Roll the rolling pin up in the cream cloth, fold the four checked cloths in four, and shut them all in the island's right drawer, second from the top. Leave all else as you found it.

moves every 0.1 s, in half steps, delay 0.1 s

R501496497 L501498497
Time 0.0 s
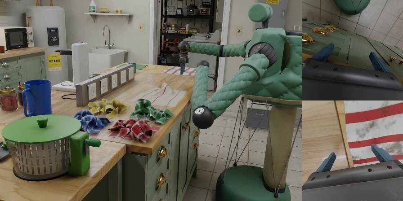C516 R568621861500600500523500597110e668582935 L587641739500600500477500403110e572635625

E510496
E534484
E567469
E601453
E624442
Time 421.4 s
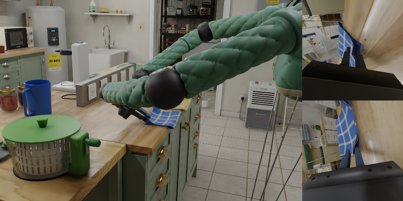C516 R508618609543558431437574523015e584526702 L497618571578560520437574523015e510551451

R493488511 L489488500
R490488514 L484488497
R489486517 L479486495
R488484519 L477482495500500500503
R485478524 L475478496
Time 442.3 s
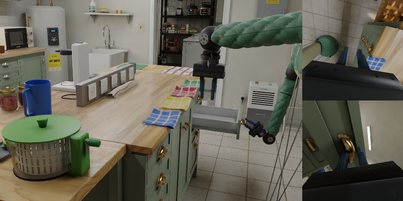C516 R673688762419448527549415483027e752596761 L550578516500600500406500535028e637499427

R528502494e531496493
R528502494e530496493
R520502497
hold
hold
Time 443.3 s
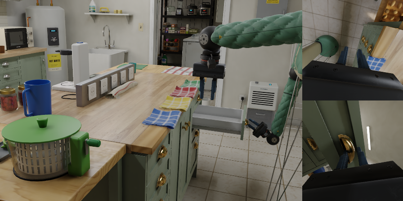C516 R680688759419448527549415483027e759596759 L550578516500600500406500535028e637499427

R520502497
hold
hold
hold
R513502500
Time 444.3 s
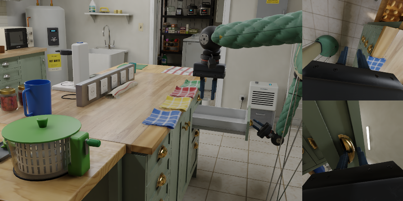C516 R687688757419448527549415483027e766596756 L551577516500600500406500535028e637499427

hold
R513502500
R522502496
R528502494
R526502495e524494495
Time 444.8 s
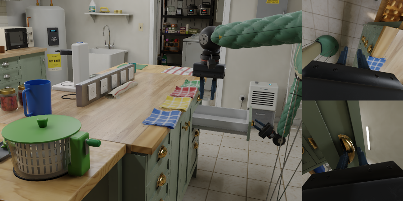C516 R690688756419448527549415483027e767596755 L550578516500600500406500535028e637499427

R518502497
hold
hold
hold
R511502500
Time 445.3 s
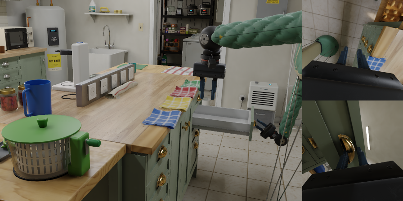C516 R692688755419448527549415483027e769596754 L550578516500600500406500535028e637499427

R520502497e521496494
R528502494e530496489
R528502494e528496490
R520502497
hold
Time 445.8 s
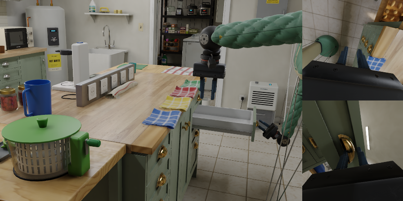C516 R696688754419448527549415483027e773596752 L551578516500600500406500535028e637499427

hold
hold
R503500503
R503498503497502497510
R503496503497502497504
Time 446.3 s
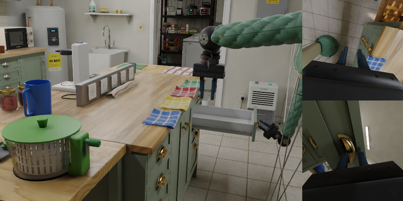C516 R697688754419448527549415483027e774596752 L550578516500600500406500535028e637499427

R505496502496500495519
hold
R504498500499500496516
R510502498500502500500
R516506496500502500517
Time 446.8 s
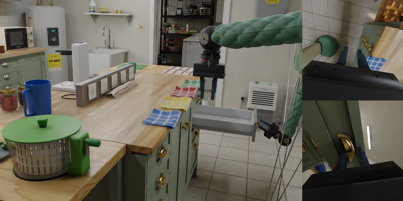C516 R697687754418450527547413484032e775594753 L550578516500600500406500535028e637499427

R525514493e515512477
R533520490e523518466
R542526487e521522460
R542526487e516520462
R529518491e509516473
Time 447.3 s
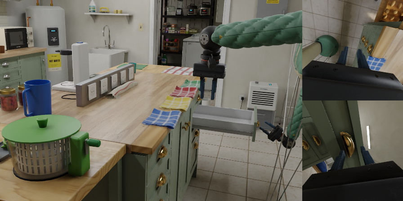C516 R706693751418450528547413483049e780598745 L551577516500600500406500535028e637499427

Re505508490
R501500502
hold
R503496501499500498503
R508478499496500489500
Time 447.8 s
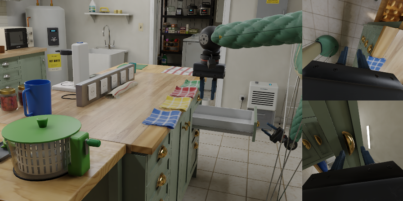C516 R707694750418450528547413484049e780599743 L550578516500600500406500535028e637499427

R511458496491500476500
R512446493489500470500
R509446495489500470500
R507444495488500468500
R506444498488500468500
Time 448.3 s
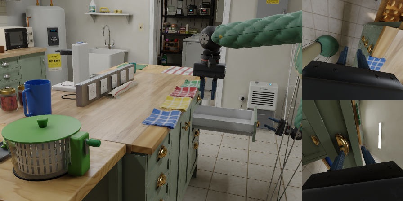C516 R709681749408476533522403492052e791576760 L551577516500600500406500535028e637499427

R503444497489500470503
R501442497491500469500
R501442497491500469500
R501442497489502470500
R494440500488502468500
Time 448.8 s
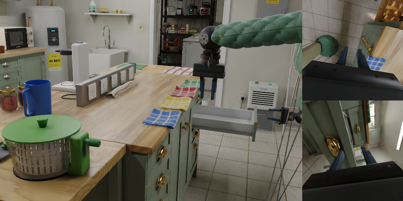C516 R709668748406504534497400501055e791555773 L550578516500600500406500535028e637499427

R486440503487500466500
R475438507487498466500
R463436510487498466503
R452432514487500464500
R446434516487500466500
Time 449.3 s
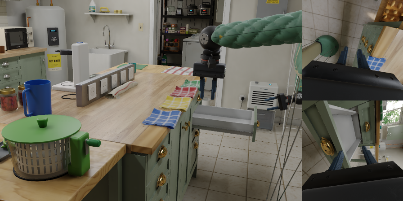C516 R701650750414540532462408514058e778521792 L550577516500600500406500535028e637499427

R442434517487500466500
R440436516487500466500
R440438516487500464500
R442440515487500466503
R440442512489500470500
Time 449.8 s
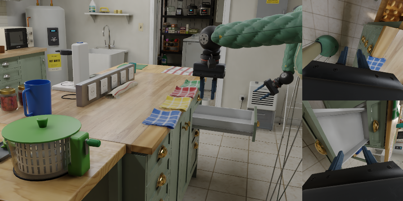C516 R687635754430566526438425523058e764497798 L550577516500600500406500535028e637499427

R440444510491500476500
R439448508492500479500
R434446507493500481500
R431446504492500479500e441438501
R429450503492500479500e417434501
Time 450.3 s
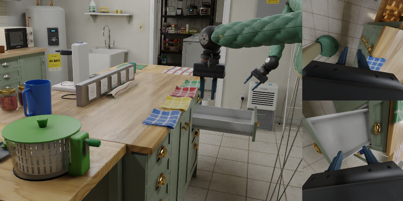C516 R668620757447582520423443528061e749473799 L551577516500600500406500535028e637499427

R425454500490500480500e399432497
R420454498492500479500e372420490
R420454498492500479500
R423460494493500481500e364420472
R450472497496500489500e422456480
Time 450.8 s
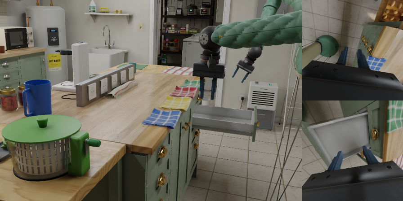C516 R649609757462591514414459531061e724457797 L550578516500600500406500535028e637499427

Re472488493
R507496502498500501500
hold
R503500503
hold
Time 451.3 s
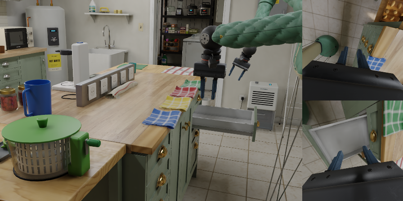C516 R645607756465593513413463532061e716451794 L551577516500600500406500535028e638499427

hold
hold
hold
R506496504
R505494509501502502500
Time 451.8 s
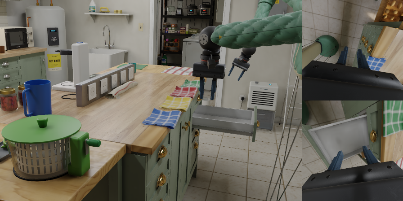C516 R644607756465593513413463532061e716451794 L550578516500600500406500535028e638499427

R503494509
R504494511503502501500
R503494514503504501500e504502500
R504492516503504501500e511504502
R504490518503504501500e513502501
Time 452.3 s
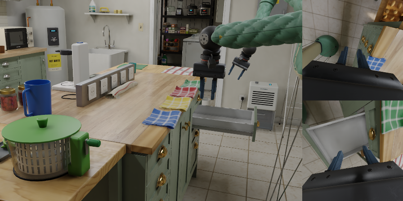C516 R645606759464592515414461534061e719451794 L550578516500600500406500535028e638499427

R506488521503504503500
R506490521503506503500
R505488524503506503500e513500500
R505488526503506501500e520502501
R505488526503506503500e524504502
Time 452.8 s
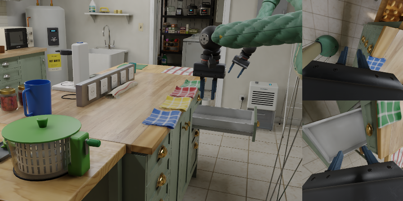C516 R645604764463591519416459536061e724450794 L550578516500600500406500535028e638499427

R508486527503508503500e526504501
R508486527503508503500e526506501
R508486527503508503500e526506501
R508486527503508503500e530510501
R508486527503508503500e530512501
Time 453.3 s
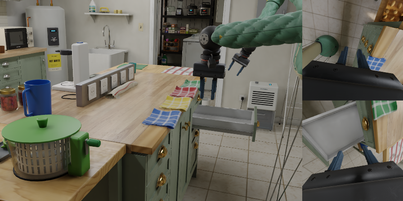C516 R646601771463590524420456541061e734451795 L550578516500600500406500535028e638499427

R510486528503510503500e530514501
R510488526503510503500e533518503
R508488527503510503500e535520502
R508490527503508503500e535522502
R509490524503508501500e537524503
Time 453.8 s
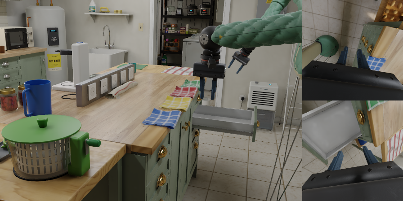C516 R648598779463588530425452546061e746455794 L550578516500600500406500535028e638499427

R508490522501510502500e537528503
R508492521501510504500e536532504
R507494519501508504500e536534504
R506494517499508503500e535538502
R504496516499508503500e537544503
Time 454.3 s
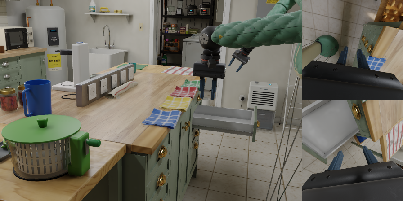C516 R649596784463587533430451552061e756461794 L550578516500600500406500535028e638499427

R502496512499508503500e536544504
R502498510499508503500e529548504
R498500507499508503500e526548505
R496500506498506501500e521552505
R494502502496506501500e523556504
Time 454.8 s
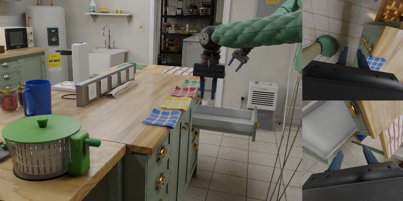C516 R649596786464587535435450557061e763469795 L551577516500600500406500535028e638499427

R492502501496506501500e521556505
R490502495496504501500e515558505
R487502494496504501500e513558506
R484504491496504501500e509560507
R481504490496502501500e505558507
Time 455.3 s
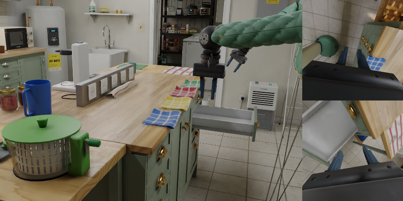C516 R646597786465588533438452562061e768481795 L550577516500600500406500535028e638499427

R479502489496500501500e500556506
R475502486494500502500e496558506
R473500484494500502500e492552507
R471500481494498500500e486556507
R469498480
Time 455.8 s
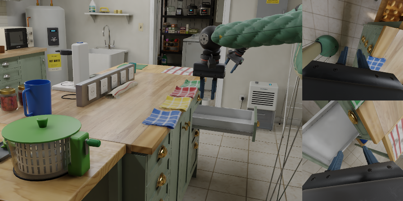C516 R639598782464589529438454564061e769493797 L550577516500600500406500535028e637499427

R468498478496496500500
R466496477496496500500
R465494475496496500500
R463492475496494501500e469544509
R462490473496494501500e465538509
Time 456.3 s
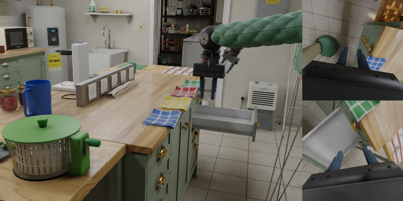C516 R628598776463590523435457563061e763507799 L550577516500600500406500535028e638499427

R460488472496494500500e459536509
R457488469496492500500e454538509
R459486470497492499500e459532509
R464486473497492499500e455530506
R462482472497490499500e453526507
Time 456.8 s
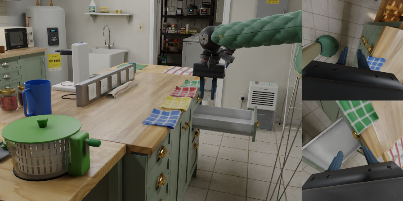C516 R619596769463591519432459561061e755513800 L550578516500600500406500535028e637499427

R464482473499490498500e456520508
R466480472500492500500e453516507
R466480472500492500500e451514506
R467478474499490498500e451512506
R468478476499490498500e450512504
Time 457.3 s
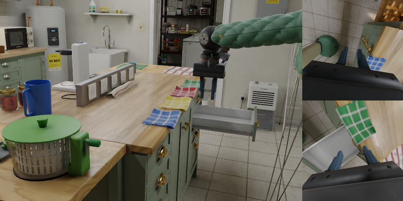C516 R608591762462591515426461555061e745517802 L550577516500600500406500535028e638499427

R469478475501492497500e451506506
R471478474502492499500e450504504
R473476478502490499500e454504502
R475476479501490497500e456500503
R475476479501492497500e455494504
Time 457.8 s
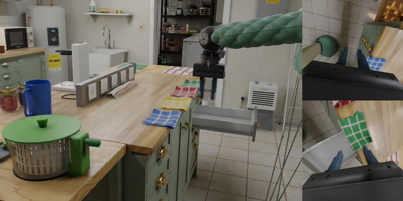C516 R599585755463592513420462547061e732517803 L550578516500600500406500535028e638499427

R478476481502492499500e456494502
R480478482502492499500e460498500
R481480484502492499500e464500501
R482478485504494499500e462496501
R484478487504494499500e464494501
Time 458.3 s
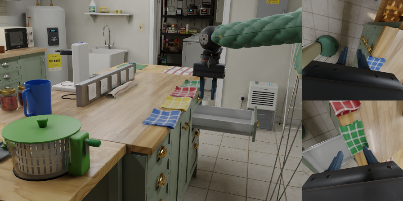C516 R594580751463592512417462541061e726516803 L550578516500600500406500535028e638499427

R486480486502494499500e466492500
R489482487502494499500e468492499
R489482489502494499500e470494499
R491484493502496499500e474494499
R491486493502496499500e472490500 Le490506502
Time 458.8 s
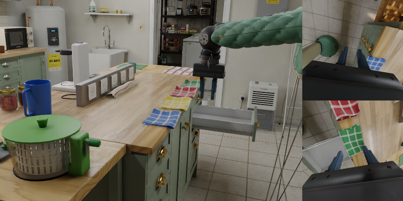C516 R590576747464593512415462536061e719513804 L550578516500600500406500535028e638499427

R493486494502496499500
R495488493
R496488495502498499500
R497490497
R499492498502498499500
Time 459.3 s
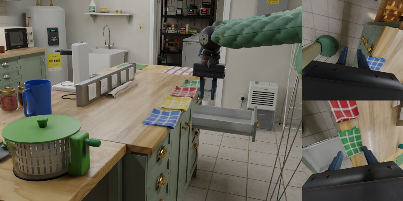C516 R587573745464593513413462533061e715511804 L550578516500600500406500535028e638499427

hold
R503496501
hold
R503498501
hold
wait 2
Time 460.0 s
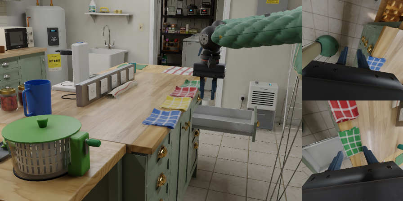C516 R587572745465593513413462532061e714511803 L550578516500600500406500535028e638499427

hold
hold
R504496500
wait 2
R503498503
hold
R481500494e467500497
R443504479e422506491
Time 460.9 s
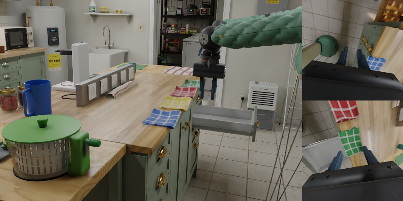C516 R587572745465593513413462532061e714511803 L550578516500600500406500535028e638499427

R415506467e394514484
R408510464501500502500e392514480
R408510466
R413508466
R418508469501500502503
